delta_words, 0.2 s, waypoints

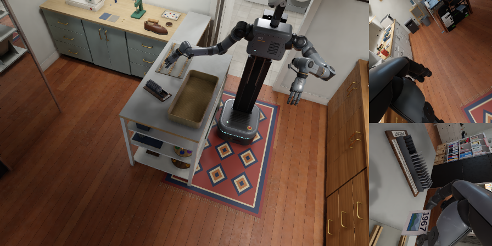R -58 1447 1722, -47 82 33, -60 -2 -80, 30, tips 16 14 123, 26 77 125, 6 43 70, -13 41 62. L 765 1203 1168, 0 100 0, 29 0 96, 96, tips 17 13 122, 29 -106 123, 6 -107 125, -18 -107 121. Base. Camera 1583, 4 79 61, 100 -6 0

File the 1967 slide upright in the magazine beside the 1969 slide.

R left 13 up 1 near 53 tipaway 1 cw 2 close 15t501502500i500498500m500500500r500500500 L right 0 tipaway 0 B500500500
